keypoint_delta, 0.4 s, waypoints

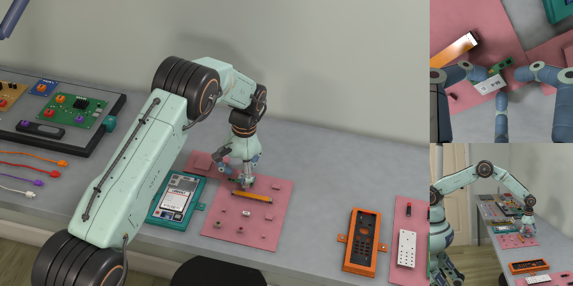R 110 1126 1244, 0 100 0, -25 0 97, 38, tips 0 -27 133, 23 14 132, -23 14 133. Base. Camera 1989, 3 63 77, 100 -4 0

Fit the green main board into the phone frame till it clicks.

R500501500498500510503500490t500506500i496498500m504497500
